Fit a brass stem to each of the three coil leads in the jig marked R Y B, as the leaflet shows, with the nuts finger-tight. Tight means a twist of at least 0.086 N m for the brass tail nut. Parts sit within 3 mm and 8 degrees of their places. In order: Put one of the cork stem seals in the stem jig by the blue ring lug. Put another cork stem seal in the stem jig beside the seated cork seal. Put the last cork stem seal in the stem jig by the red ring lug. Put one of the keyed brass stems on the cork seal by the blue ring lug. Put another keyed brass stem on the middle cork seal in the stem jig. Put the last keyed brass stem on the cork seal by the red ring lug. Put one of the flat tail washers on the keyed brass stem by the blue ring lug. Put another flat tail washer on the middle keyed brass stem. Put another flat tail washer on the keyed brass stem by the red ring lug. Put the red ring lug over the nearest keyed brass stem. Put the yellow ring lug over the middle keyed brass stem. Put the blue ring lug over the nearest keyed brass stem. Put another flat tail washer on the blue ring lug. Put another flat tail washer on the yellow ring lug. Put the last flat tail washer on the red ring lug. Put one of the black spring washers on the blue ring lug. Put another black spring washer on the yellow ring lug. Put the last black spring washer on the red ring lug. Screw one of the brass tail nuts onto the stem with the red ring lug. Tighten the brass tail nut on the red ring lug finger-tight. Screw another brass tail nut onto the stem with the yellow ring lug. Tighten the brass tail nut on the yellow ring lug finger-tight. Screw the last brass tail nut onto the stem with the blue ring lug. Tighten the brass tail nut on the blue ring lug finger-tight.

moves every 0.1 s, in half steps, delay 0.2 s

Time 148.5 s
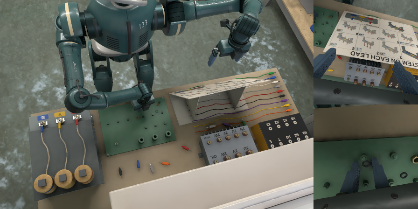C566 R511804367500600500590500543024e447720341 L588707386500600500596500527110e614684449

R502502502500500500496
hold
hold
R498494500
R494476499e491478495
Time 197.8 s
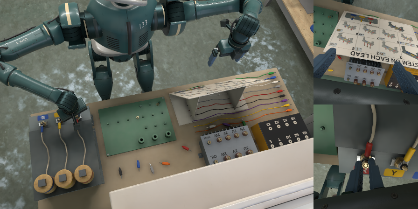C566 R436772342496600508414501450012e371701366 L588707386500600500596500527110e614684449

R500500500497610510500
R500500500497610510500
R500500500497608508500
R500500500495608509500
R500500500495608511500e504492498
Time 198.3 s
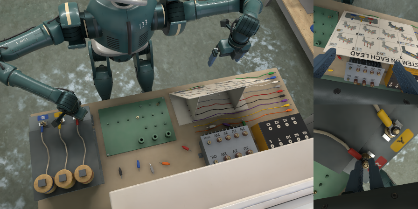C566 R436772342496600508411493546012e371700366 L588707386500600500596500527110e614684449

R500500500497610510500
R500500500497610508500
R500500500497602508510
R500500500499564506500
R500500500500524502500
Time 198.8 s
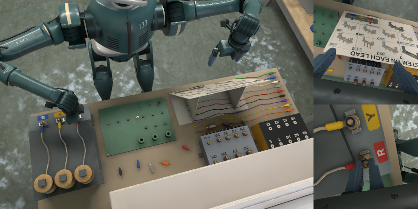C566 R436772342496600508491492599012e371700366 L588707386500600500596500527110e614684448

R500500500500504500500
R500500500500492500500
R500500500502456496500
R500500500503416492500e502496500
R500500500503394492500
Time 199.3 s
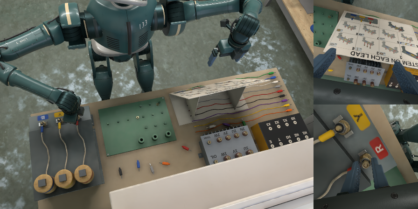C566 R436772342496600508505492600022e371701366 L588707386500600500596500527110e614684448

R500500500503390492500
R500502500505392491500
R500500500505392489500e502496500
R500500500505390489500
R500500500503390490500
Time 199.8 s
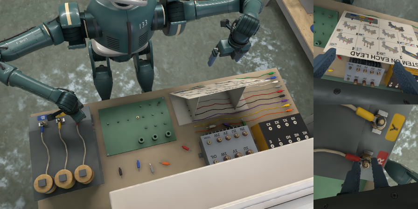C566 R436772342496600508421492561022e371701366 L588707386500600500596500527110e614684449

R500500500503392490500
R500500500503392492500
R500500500503390492500e504494498
R500500500505390491500
R500500500505390489500
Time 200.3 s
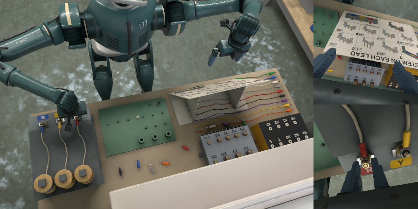C566 R436772342496600508406499466022e371701366 L588707386500600500596500527110e614684449

R500500500505392489500
R500500500503392490500
R500500500503392492500e500496500
R500500500505390491500
R500500500505390491500
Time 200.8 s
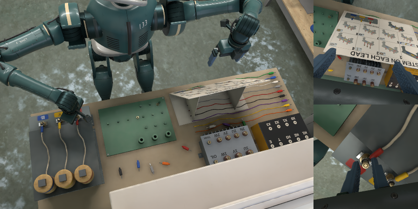C566 R436772342496600508478507403022e371701366 L588707386500600500596500527110e614684449

R500500500505390489500
R500500500505390489500e500498500
R500500500503390490500
R500500500503390490500
R500502500505392491500
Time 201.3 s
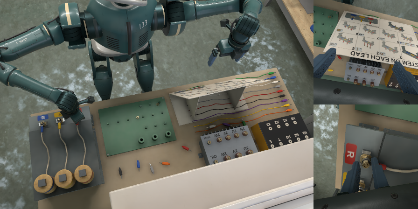C566 R436772342496600508571509431022e371701366 L588707386500600500596500527110e614684448

R500500500505392491500e502496498
R500500500503392492500
R500500500503398492500
R500500500503434494500
R500500500502476498500
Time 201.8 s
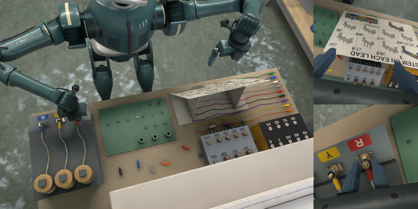C566 R436772342496600508597502522022e371701366 L588707386500600500596500527110e614684449

hold
R500500500500500500484
hold
hold
hold
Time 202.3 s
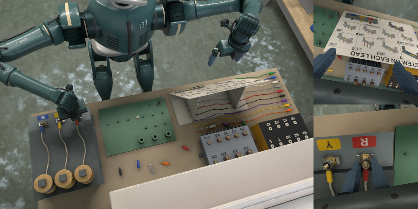C566 R436772342496600508591500541017e371702366 L588707386500600500596500527110e614684449

hold
hold
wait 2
R500500502494514499500
R500500504490528497500
R498502504489532495500
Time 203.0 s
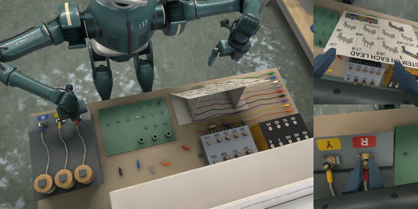C566 R436772342496600508592500540012e371702366 L588707386500600500596500527110e614684449

R498502504489538495500
R498500504494566499500e489498513
R500500502498594500500
R500500502502610500500
R500500502502614500500
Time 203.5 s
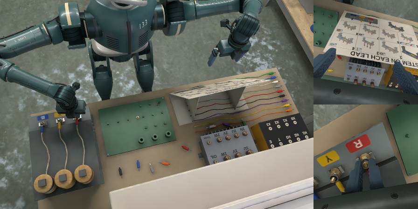C566 R435773343500600499600500495012e367703370 L588707386500600500596500527110e614684449

R500500502502612500500
R500500502502614500500e502496500
R500500502502614500500
R500500502500614502500
R500500502500612502500
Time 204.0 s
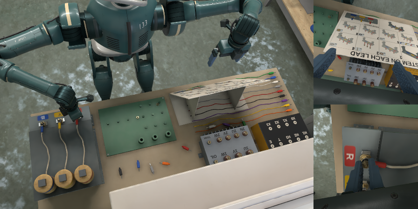C566 R435773343500600500547500412012e367703370 L588707386500600500596500527110e614684448

R500500502502612500500
R500500502502614500500e498496500
R500500502500614500500
R500500502500614500500
R500500502502612500500
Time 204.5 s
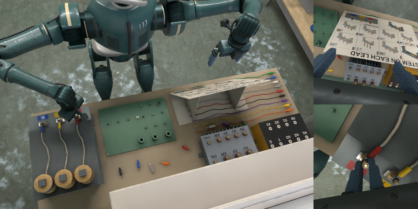C566 R435773343500600500447500415012e367703370 L588707386500600500596500527110e614684449

R500500502502612500500e502498500
R500500502500614500500
R500500502500614500500
R500500502502614500500
R500500502502614500500e504496498
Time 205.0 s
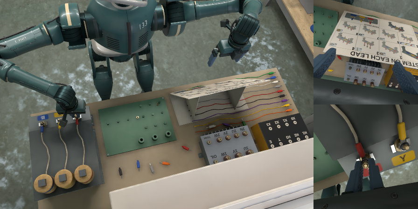C566 R435773343500600499400500502012e367703370 L588707386500600500596500527110e614685448

R500500502502610500500
R500500502500586500500
R500500502500562500500
R500500502502552500500
R500500502502550500500
